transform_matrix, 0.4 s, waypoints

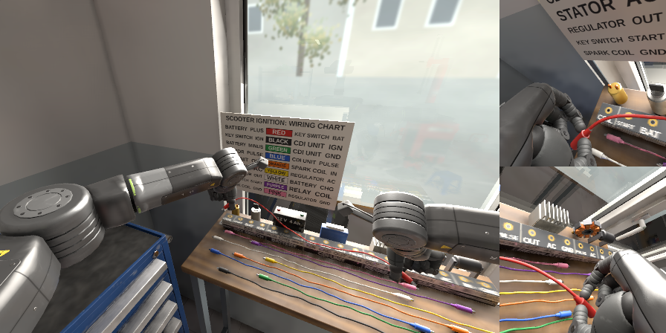R 398 -353 135, -16 -10 -98, 53 -85 0, 1, tips 18 34 106, 19 56 108, 6 44 65, -10 42 58, -22 41 53. L 646 44 150, 3 -8 -100, -91 -41 0, 1, tips 18 -34 106, 19 -57 108, 6 -44 64, -10 -43 57, -21 -41 52. Base. Camera 115 -5 546, 90 -3 -43, -3 -100 0
right matrix: 0.830 0.534 -0.160 0.398 0.525 -0.846 -0.098 -0.353 -0.188 -0.003 -0.982 0.135; gripper: 0.001; thumb: 0.018 0.034 0.106; index: 0.019 0.056 0.108; middle: 0.006 0.044 0.065; ring: -0.010 0.042 0.058; little: -0.022 0.041 0.053
left matrix: 0.405 -0.914 0.032 0.646 -0.910 -0.407 -0.080 0.044 0.086 0.003 -0.996 0.150; gripper: 0.001; thumb: 0.018 -0.034 0.106; index: 0.019 -0.057 0.108; middle: 0.006 -0.044 0.064; ring: -0.010 -0.043 0.057; little: -0.021 -0.041 0.052
base: 0.000 0.000 0.000

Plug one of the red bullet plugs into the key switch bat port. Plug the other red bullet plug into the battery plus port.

right matrix: 0.915 0.403 -0.004 0.445 0.403 -0.915 -0.003 -0.361 -0.005 0.001 -1.000 0.144; gripper: 0.000; thumb: 0.018 0.036 0.104; index: 0.020 0.051 0.106; middle: 0.006 0.044 0.066; little: -0.021 0.040 0.053
left matrix: 0.550 -0.811 0.197 0.694 -0.766 -0.585 -0.268 0.012 0.332 -0.004 -0.943 0.159; gripper: 0.000; thumb: 0.019 -0.042 0.103; index: 0.020 -0.049 0.104; middle: 0.006 -0.045 0.063; little: -0.021 -0.042 0.051
base: 0.001 0.000 0.000
